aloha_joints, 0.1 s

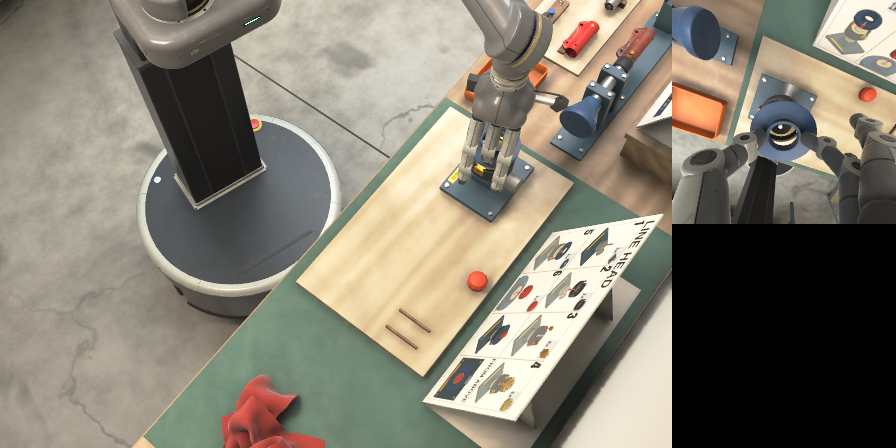R joints -71 75 -84 79 41 105 14, 613 333 183, 0 0 -100, 59 -81 0, 45, tips 0 -36 176, 30 95 177, 0 33 178, -30 96 176. Torso joints 892. Camera 1171 -296 1477, -40 20 -89, 55 84 -5
[-1.244, 1.314, -1.465, 1.384, 0.716, 1.837, 0.238, 0.29, 0.000, -0.036, 0.176, 0.030, 0.095, 0.177, 0.000, 0.033, 0.178, -0.030, 0.096, 0.176, 0.892]

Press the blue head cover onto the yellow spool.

[-1.247, 1.330, -1.448, 1.386, 0.745, 1.815, 0.242, 0.20, 0.000, -0.030, 0.174, 0.030, 0.094, 0.177, 0.000, 0.024, 0.176, -0.030, 0.094, 0.176, 0.892]
